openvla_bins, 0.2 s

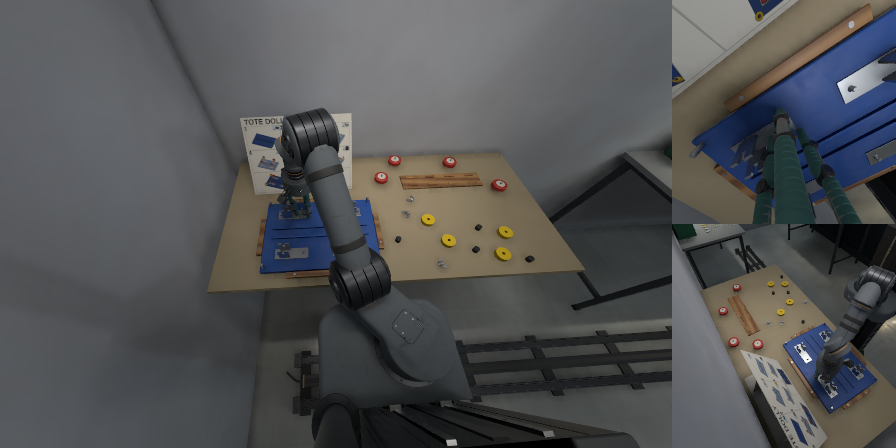R -125 -49 875, 0 57 82, 97 -20 13, 41. Base. Camera 734, 0 -56 -83

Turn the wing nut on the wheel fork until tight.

129 128 128 129 80 57 82 128 128 128
